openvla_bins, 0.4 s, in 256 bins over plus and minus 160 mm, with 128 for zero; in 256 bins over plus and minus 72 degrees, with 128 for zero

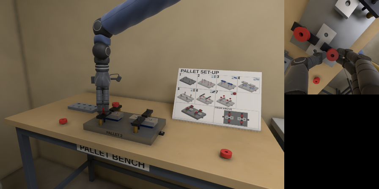R -181 66 818, -2 97 26, 17 26 -95, 27, tips 0 -25 176, 15 25 177, -15 23 177. Base. Camera 1239, 1 -97 -26

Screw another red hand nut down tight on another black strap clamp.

128 128 128 127 198 147 20 128 128 128 128 128 128 128 128 128 128 128 128
